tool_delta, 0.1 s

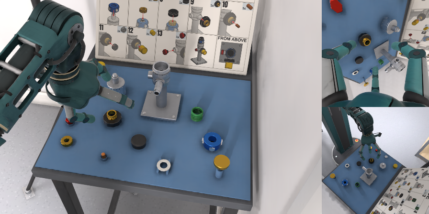R -117 528 505, 41 82 41, 70 -57 44, 93, tips 0 -59 153, 45 26 153, -45 26 153. Base. Camera 613, 0 74 67, 100 1 0

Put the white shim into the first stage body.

R475506500498505467481t500508500i490494494m510494495 B500500500
